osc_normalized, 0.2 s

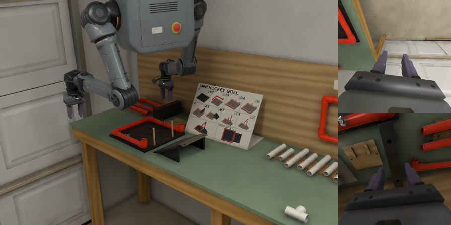R 505 -374 130, 0 0 -100, 99 16 0, 56. L 336 290 234, 25 0 -97, 0 100 0, 41. Base. Camera -1354 817 873, 78 -51 -36, -56 -83 -4

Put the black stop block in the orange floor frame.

[-0.006, -0.006, -0.050, 0.000, 0.000, 0.000, -0.19, 0.000, 0.000, 0.000, 0.000, 0.000, 0.000, 0.12, 0.000, 0.000, 0.000]
